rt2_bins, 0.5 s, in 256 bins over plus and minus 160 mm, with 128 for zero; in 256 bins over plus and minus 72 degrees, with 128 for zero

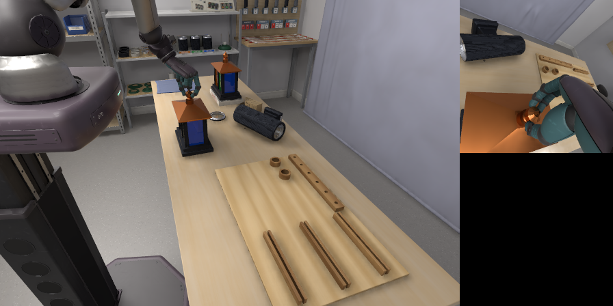R 286 448 223, 0 1 -100, 94 -33 0, 22, tips 14 27 125, 24 65 125, 6 64 125, -10 41 57, -22 42 51. Base. Camera 367 -487 578, 7 82 -56, 100 -8 1

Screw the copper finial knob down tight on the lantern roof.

0 128 128 128 128 128 128 169 128 123 128 128 133 128 128 134 128 127 127 130 127 128 130 128 128 128
